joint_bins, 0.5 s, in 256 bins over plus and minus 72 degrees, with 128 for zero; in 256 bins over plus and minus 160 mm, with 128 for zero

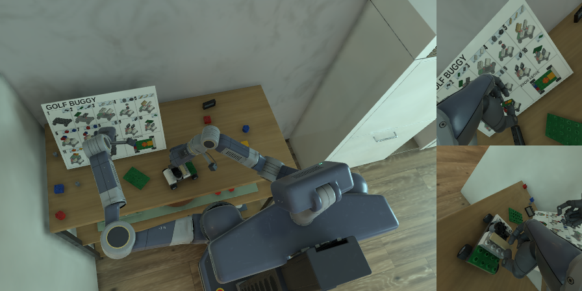R joints -33 58 -27 64 39 -79 -44, 430 268 59, 25 4 -97, -19 98 -1, 4, tips 18 33 107, 18 59 108, 7 45 62, -10 42 56, -22 42 51. L joints 80 100 -89 72 110 -58 -17, 523 501 152, 0 0 -100, -99 12 0, 11, tips 17 -29 107, 18 -65 108, 6 -43 74, -10 -40 66, -22 -39 59. Torso joints 430. Base. Camera -117 363 1268, 43 -20 -88, -28 -96 9

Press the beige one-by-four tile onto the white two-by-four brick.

128 126 127 130 127 128 128 0 128 128 128 128 128 128 128 128 128 128 128 128 128 128 128 128 128 128 128 128 128 128 29 128 128 128 128 128 128 128 128 128 128 128 128 128 128 128 128 128 128 128
